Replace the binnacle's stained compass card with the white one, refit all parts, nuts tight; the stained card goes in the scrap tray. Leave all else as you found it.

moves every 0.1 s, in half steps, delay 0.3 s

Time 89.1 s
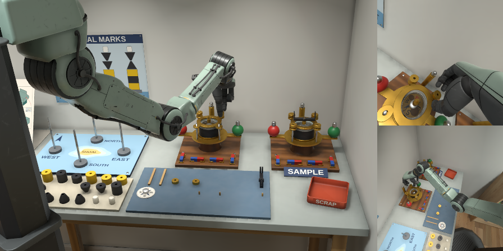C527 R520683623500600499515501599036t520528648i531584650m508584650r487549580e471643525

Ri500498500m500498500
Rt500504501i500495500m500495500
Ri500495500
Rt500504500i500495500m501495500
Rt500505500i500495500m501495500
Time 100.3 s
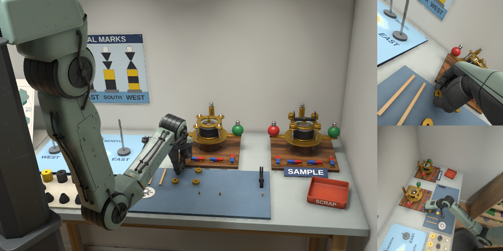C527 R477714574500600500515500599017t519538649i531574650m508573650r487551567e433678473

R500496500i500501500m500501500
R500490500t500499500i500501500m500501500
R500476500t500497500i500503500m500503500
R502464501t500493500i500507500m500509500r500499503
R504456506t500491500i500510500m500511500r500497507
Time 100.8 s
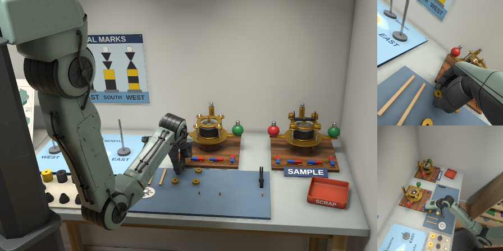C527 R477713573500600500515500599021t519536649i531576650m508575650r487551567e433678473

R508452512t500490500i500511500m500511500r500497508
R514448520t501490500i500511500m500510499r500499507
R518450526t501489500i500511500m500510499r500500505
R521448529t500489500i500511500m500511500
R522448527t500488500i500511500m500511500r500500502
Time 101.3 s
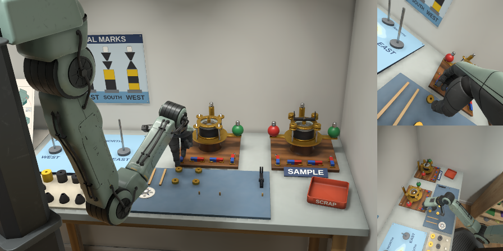C527 R478702575500600500515500599043t519525649i531588650m508588650r487548575e435677476

R522448527t500489500i500511500m500511500
R521448529t500489500i500511500m500511500r500500501
R522448532t500489500i500511500m500511500
R524452533t500489500i500511500m500511500
R528462538i500506500
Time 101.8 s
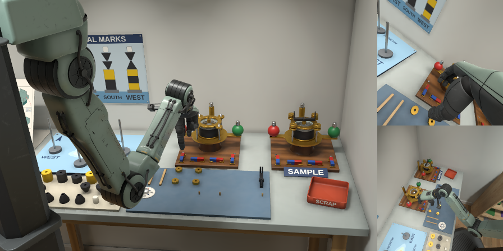C527 R485686584500600500515500599082t519506649i531608650m509607650r487549579e445672491

R532472544
R536482548502500501500
R537490550
R537496550
R537498550
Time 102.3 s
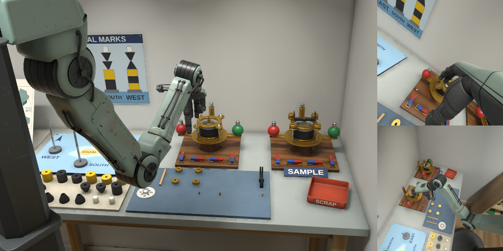C527 R492677594500600499515501599103t519495649i531618650m509617650r487549580e452667502

R537500550
R537500548
R534508545
R529518537
R516528521
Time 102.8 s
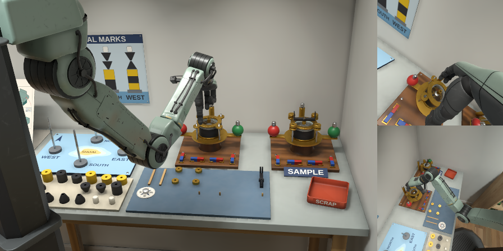C527 R504676609499600499515501599103t519495649i531618650m509617650r487549580e461656515

R505536508
R500538500
R501532498
R500528500
R500524500
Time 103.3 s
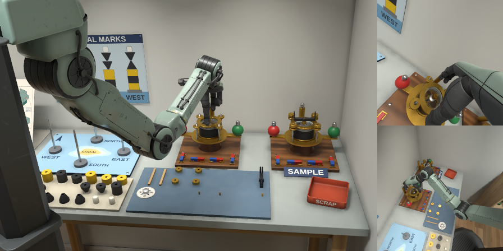C527 R508684615499600500515500599103t519495649i531618650m509617650r487549580e463654517

R498514499
hold
hold
hold
Rt500501500i500498500m500498500
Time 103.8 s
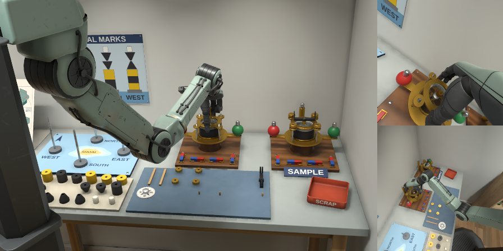C527 R508689615500600500515500599103t519495649i531618650m509617650r487549580e462655515

Rt500504500i500495500m500495500
hold
Rt500503500i500496500m500495500
Rt500503500i500495500m500495500
Rt500503500m500495500
Rt500499500i499500500m499500500
Rt500505501i500498500m500498500r500500499
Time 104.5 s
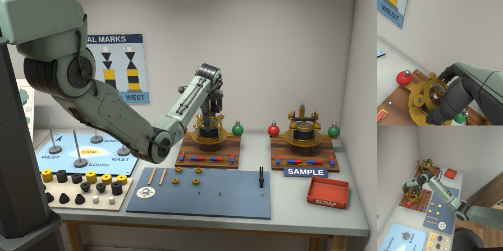C527 R508689615500600500515500599093t520499649i531612650m509612650r487549580e462655515

Rt500512501i500495501m500495500r500500496
Rt500517501i500492501m500492500
Rr500500496
Rm500492499r500500497
Rr500500497
Rr500501497
Rr500501497
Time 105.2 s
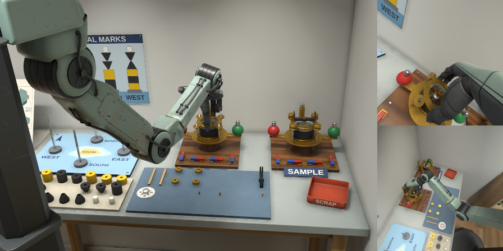C527 R508689615500600500515500599089t519501649i531609650m508610650r487549575e462656515

hold
R500494500r500501497
R500490500
R502484501
R500478500r500501498
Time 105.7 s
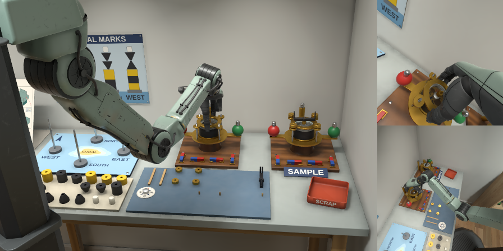C527 R507689615500600500515500599089t520501649i531609650m508609650r487550571e462655515

R500476500
R500474500
R501470498
R499464497
R493464485
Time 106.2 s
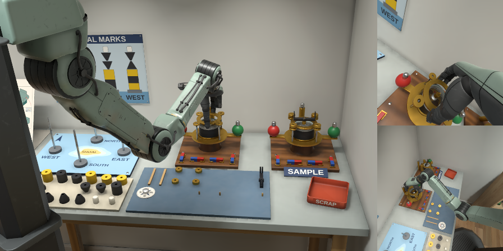C527 R508685615500600500515500599089t519501649i531609650m508609650r487551567e462655516

R485468467
R472482438
R462496413
R458506401
R456514402
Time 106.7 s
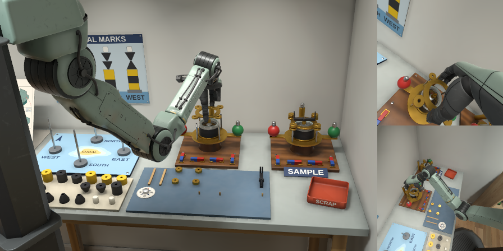C527 R506677611500600500515500599089t519501649i531609650m508609650r487551567e462655515

R458536412
R464560420
R467574428
R470580433497500501500
R472582434
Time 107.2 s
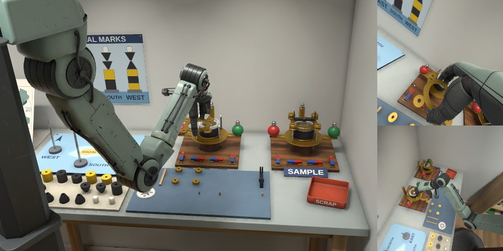C527 R494682584500600501515499599089t519501649i531609650m508609650r487551567e449671492

R473582436
R477574453
R485562471
R495544485
R500526496
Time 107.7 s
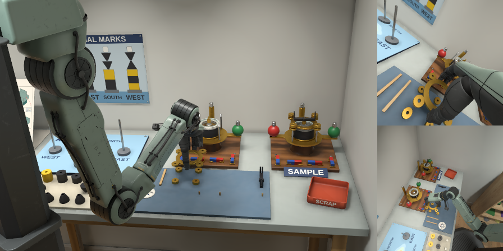C527 R487702567500600500516500599089t519501649i531609650m508609650r487551567e436677475

R500512500
hold
hold
Rt501511501i499495500m500494500
Rt500504500i500498500m500498500
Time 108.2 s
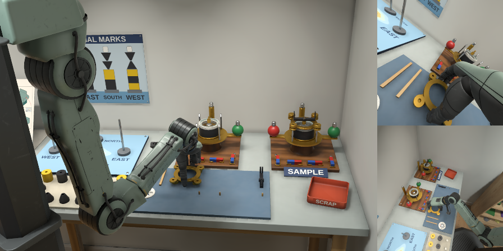C527 R485713563500600500515500599089t519501649i531609650m508609650r487551567e432678469

Rt500499500i500501500m500501500
R500498500
R500494500i500501500m500501500
R500490500t500499500i500501500m500501500
R500486500t500497500i500503500m500503500
R500482500t500497500i500503500m500503500
R498480499i500504500m500505500r500499504
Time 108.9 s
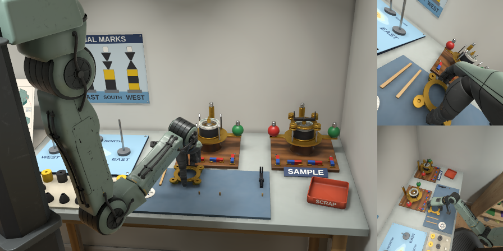C527 R485712563500600500515500599093t519499649i531611650m508611650r487551567e432678469

R500482500i500503500m500504500r500497507
R500490500r500498509
Ri500501500r500499507
Rr500500505
Rt500499500
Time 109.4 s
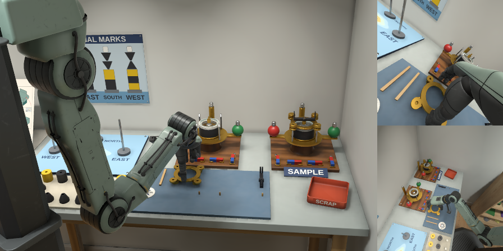C527 R485708563500600500515500599101t519496649i531616650m508617650r487549572e433678470

R502496501t500500499m500498500r500500502
R504482508t500504500i499496500m500494500
R507468515t500508500i499492500m500491500
R511462523t500510500i500490500m500490500
R514460531t500511500i500490500m500490500
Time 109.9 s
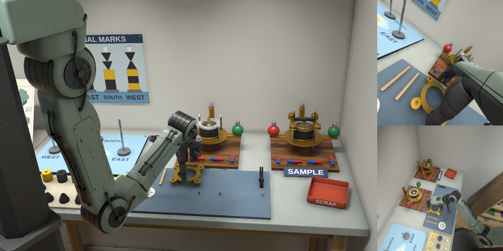C527 R485706564500600500515500599099t519497649i531616650m508615650r487549579e434678471

R515460533t500511500i500490500m500489500
R513460533t500511500i500490500m500489500
R513460533t500510500i500489500m500489500
R516460532t500509500i500489500m500489500
R516460532t500509500i500489500m500489500
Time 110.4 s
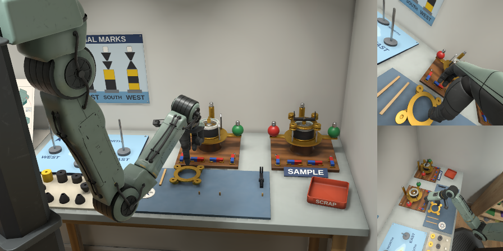C527 R489695572500600500515500599066t519513649i530599650m508598650r487549580e441676481

R515462533t500509500i500489500m500489500
R516464536t500510500i500494500m500495500
R518468539t500509500i500494500m500495500
R519470541t500502499i500496499
R518474543t500500499i500498500m500499500
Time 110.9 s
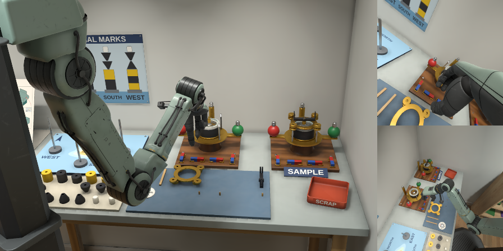C527 R493686580500600500515500599038t519526649i531583650m508582650r487549580e447672490

R519478546t500502500i500499500m500499500
R519482546t500505499i500498499m500498499r500500499
R521486546t500499501i500499500m500499500r500499500
R521490546t500501500
R521492546t500503500i500499500m500499500r500500499
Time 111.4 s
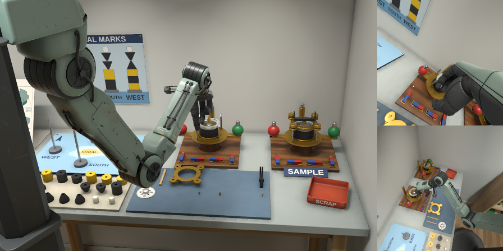C527 R498678592500600499515501599028t520532648i531579650m508579650r487549580e455666501

R522494549t500501500i500501500m500501500r500501500
R522494549i500501500m500501500
R521496546i500501500r500500501
R519502541
R515510533
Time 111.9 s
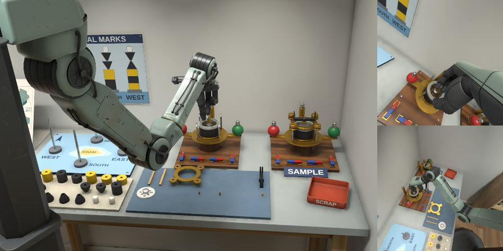C527 R504676607499600499515501599026t520534648i531579650m508579650r487549579e461657514

R508520518
R502526505
R500528500
R501528498
R501526498
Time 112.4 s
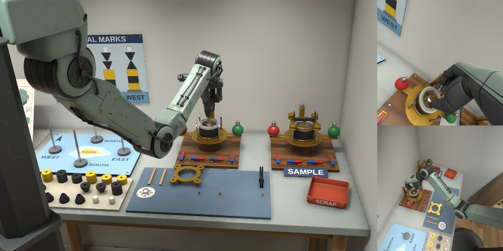C527 R508679615500600499515501599026t519533649i531579650m508579650r487548580e464653518

R500522500
R500514500
hold
hold
hold
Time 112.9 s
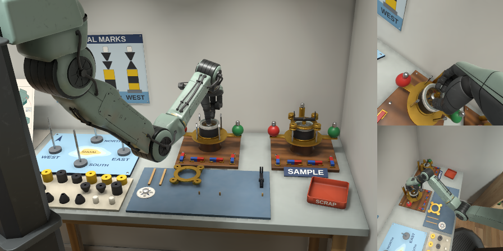C527 R508686615500600500515500599026t519533649i531579650m508579650r487548580e463655516

Rt500503500i500497500m500497500
Rt500505500i500496500m500495500
Ri500496500
Rt500504500i500495500m500495500
Rt500504500i500495500m500495500
Rt500504500i500495500m500495500
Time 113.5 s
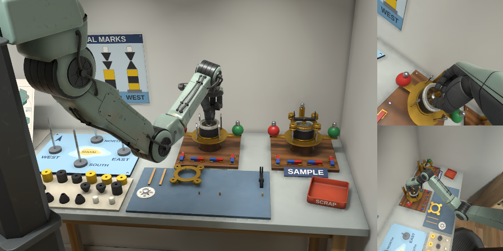C527 R508686614500600500515500599020t520537649i531576650m508575650r487548580e462655516

Rt500504500i500495500m500495500
Rt500504500i500495500m500495500
Rt500499500i500495500m500495500
Rt500501500i500499500m500499500
Rt500507498i499498499m500499499r500500499
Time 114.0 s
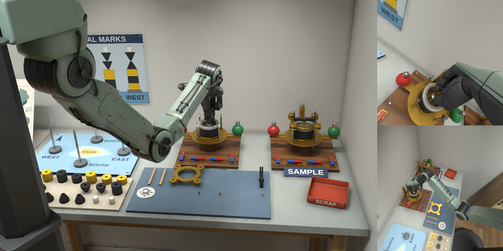C527 R508686614500600500515500599007t520542649i531568650m508568650r487548580e462655516

Rt501513496i499496498m499497498r500500496
Rt501514495i499494497m499495497
Rr500500496
R500496500t501511497i498492498m500495498r500500497
R500488500i498492498r500500497
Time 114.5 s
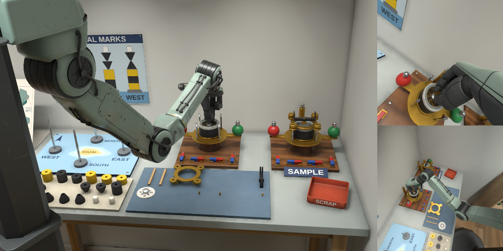C527 R508686614500600500515500599004t519544648i531567650m508566650r487549577e462655516

R500480500r500501497
R500472500
R502466494r500501497
R507464481
R519472456r500501497
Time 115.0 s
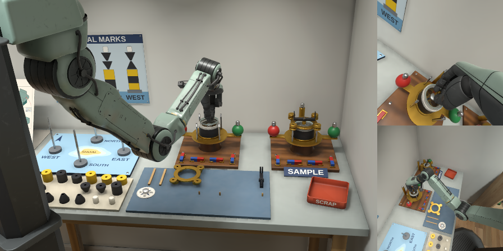C527 R508682614500600500515500599003t519544648i531567650m508565649r487549572e463654517

R532486427
R539500408
R540510400i498492497r500501499
R539524403
R539540408
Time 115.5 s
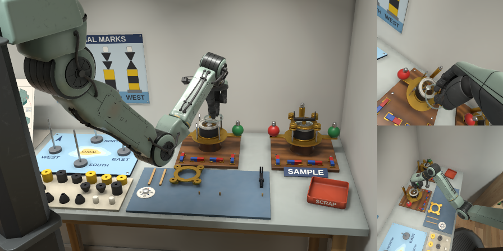C527 R514677599500600501516499599003t519544648i531567650m508565649r487551568e465658509

R538550410
R536554411
R535554413
R536554415
R533558423
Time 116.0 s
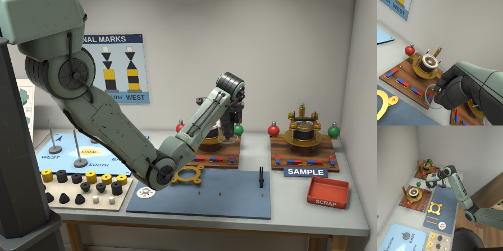C527 R524686576500600501515500599003t519544648i531567650m508565649r487551568e465664496

R527564433
R517564455
R508562479
R502552494
R500536500
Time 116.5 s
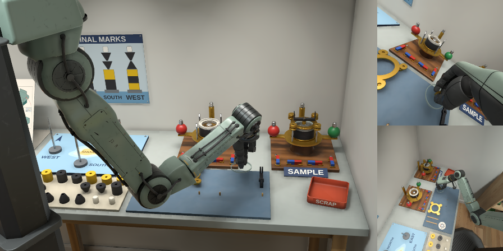C527 R533704554500600500515500599003t519544648i531567650m508565649r487551568e461670482

R499518502
hold
hold
Rt502509497i499494498m500498499
R500498500t501503499i500498499m500499499
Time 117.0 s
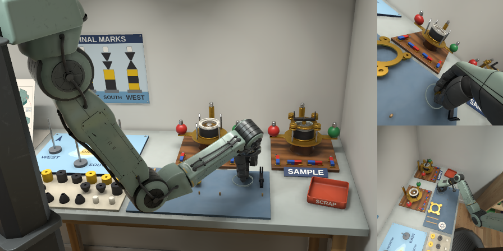C527 R533713553500600500515500599003t519544648i531567650m508565649r487551568e460671481

Rt500499500i500501500m500501500
hold
R500496500t500499500i499501500m500501500
R500490500t500499500m500501500
R500478500t500497500i500503500m500503500
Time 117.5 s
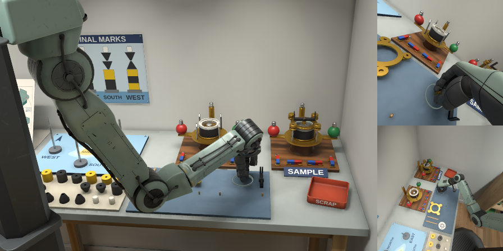C527 R533712553500600500515500599005t519543649i531569650m508566649r487551568e460671481

R500466500t500493500i500508499m500510500r500499503
R499456502t500491500i500511499m500513500r500498507
R497452507t500489500i500511500m500513500r500497508
R491454524t500489500i500510500m500511500r500498507
R483458540t500489500i500509500m500510500r500499505
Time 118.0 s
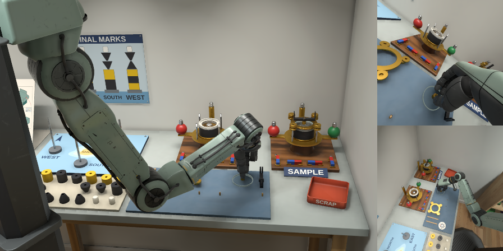C527 R533707553500600500515500599017t519538649i531574650m508573649r487551569e460670481

R479458550t500489500i500510500m500510500
R477458555t500489500i500511500m500510500r500500502
R477458555t500489500i500511500m500511500
R477460555t500489500i500511500m500511500
R477462555t501488500i500511500m500511500
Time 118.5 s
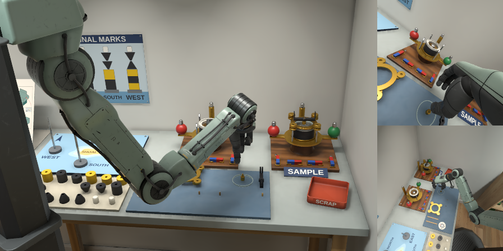C527 R529694563500600500515500599051t519521649i531591650m508591649r487548579e463668486

R476462557t501488500i500511500m500511500
R476466559t500493500
R475470561t500497500
R474478563
R473484565
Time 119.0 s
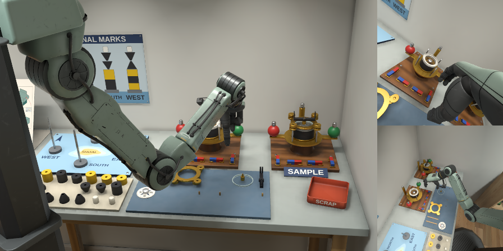C527 R522683579500600500515500599086t520503649i531609650m508608649r487548580e465664496

R473488565
R473494567
R473498567
R473498567
R474504563
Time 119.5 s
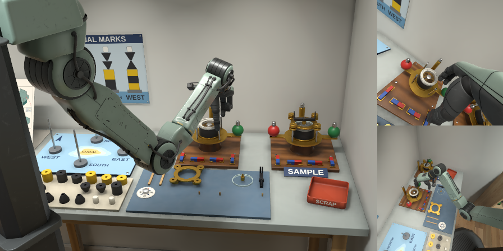C527 R514678599500600499515501599090t519501649i531610650m508610649r487548580e465658509

R477510555
R485526535
R492538514
R499540502
R500532500
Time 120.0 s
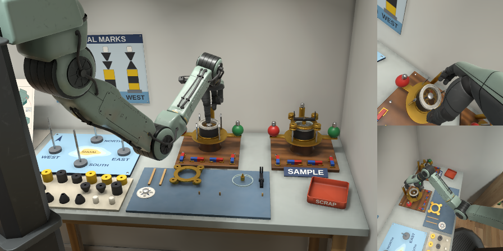C527 R508680614500600499515501599090t519502649i531610650m508610649r487548580e464654517

R501526498
R501524498
R500514500
hold
R500500500
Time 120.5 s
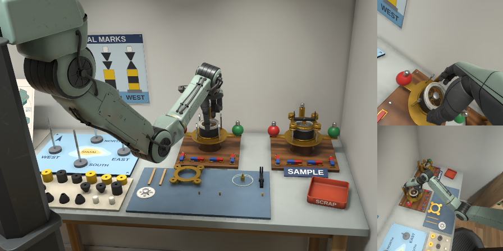C527 R508689615500600500515500599090t519502649i531610650m508610649r487548580e462655516

hold
Rt500502500i500498500m500498500
Rt500505500i500494500m500495500
Rt500505500m500495500
Rt500505500i500494500m500495500
Rt500505500i500494500m500495500
Ri500494500m500495500
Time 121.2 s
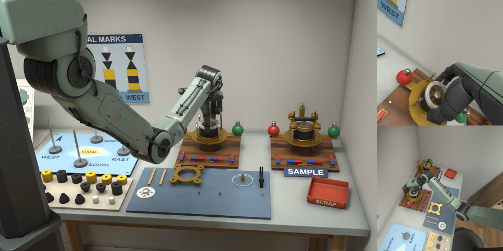C527 R508691615500600500515500599083t520505649i531607650m508607649r487548580e462656515

Rt500499500i500499500m500495500
Rt500502500i500499500m501500500
Rt500508500i500497500m500499500r500501498
Rt500514500i499495500m500497500r500500496
R500498500t501514500i499493500m500494500
R500492500t501514500i499492500m500493499r500500496
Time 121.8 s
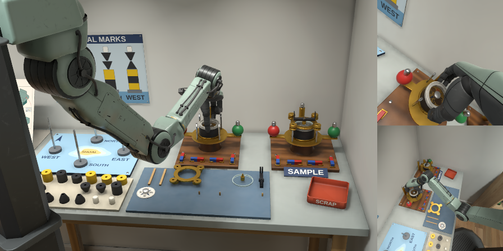C527 R508691615500600500515500599076t520507649i531602650m508602650r487548579e462656515

R500484500r500500497
R500474500r500500497
R501468498r500501497
R500460494
R501458481r500501497
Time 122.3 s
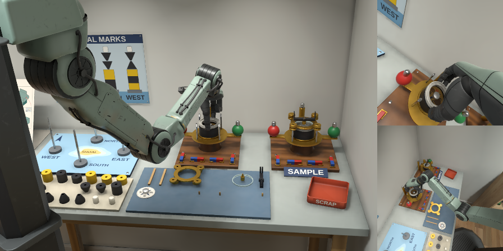C527 R508689615500600500515500599073t519509649i531601650m508601650r487548574e462655516

R503466452
R504480420r500501497
R507498402
R506510398
R505526401r500501499
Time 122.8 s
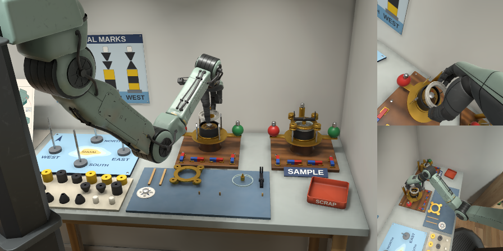C527 R508679607500600500516500599073t519509649i531601650m508601650r487550569e462658511

R505540408
R505554414
R506562417
R507564419
R504564422
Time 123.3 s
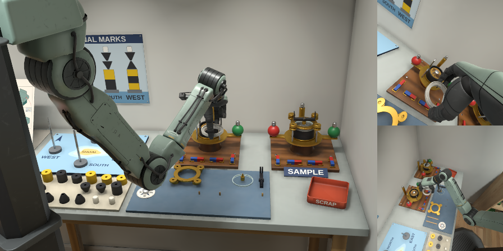C527 R510683583500600501516499599073t519509649i531601650m508601650r487551567e458667496

R503566435
R502566449
R502564471
R500556489
R501540498
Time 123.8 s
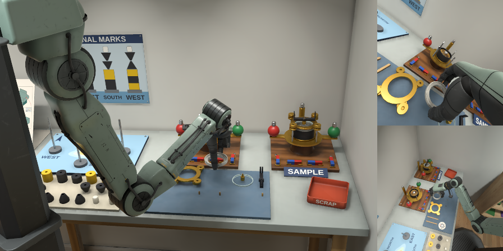C527 R511701562500600501515499599073t519509649i531601650m508601650r487551567e449674480

R500524500
R500510500
hold
hold
Rt501507500i500496500m500497500
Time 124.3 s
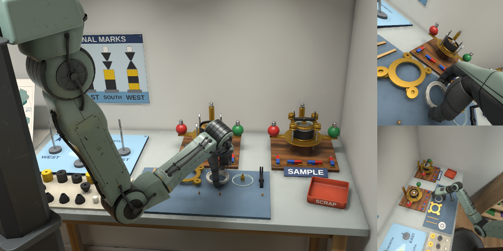C527 R511714558500600500515500599073t519509649i531601650m508601650r487551567e445676476

R499498502t500501500i500500501m500499500
Rt500499500i500501500m500501500
hold
R500496500t500499500i500501500m500501500
R500492500i500501500m500501500
R500486500t500495500i500505500m500505500r500500501
R500480500t500494500i500507500m500507500r500498506
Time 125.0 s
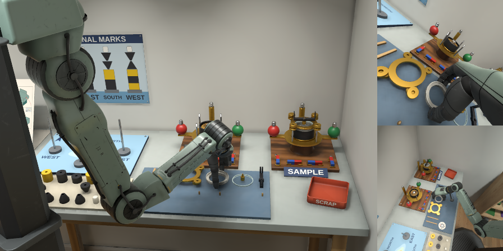C527 R511714558500600500515500599076t519507649i531602650m508603650r487551567e445676476

R500480500t500496500
R500484500t500499500r500499506
R500492500r500499507
hold
R500500500r500499504
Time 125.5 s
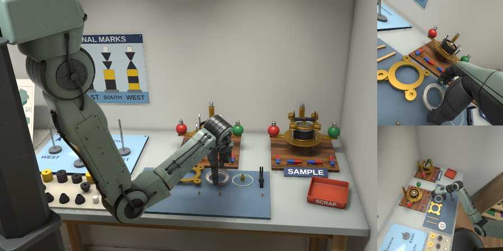C527 R511709558500600500515500599089t519502649i531610650m508610650r487549573e446675477

hold
R500496500t500501500m500498500r500500501
R499478502t500505500i500496500m500495500
R498460510t500508500i500493500m500491500
R499452525t500510500i500490500m500490500
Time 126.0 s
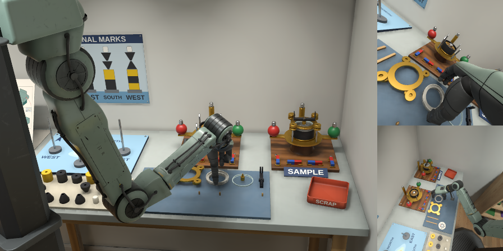C527 R511709558500600500515500599089t519502649i531610650m508610650r487548579e446675477

R498450540t500511500i500489500m500489500
R498450551t500510500i500489500m500489500
R496450556503500499500t500510500i500489500m500489500
R496452556t500509500i500490500m500489500
R497452554t500509500i500489500m500489500
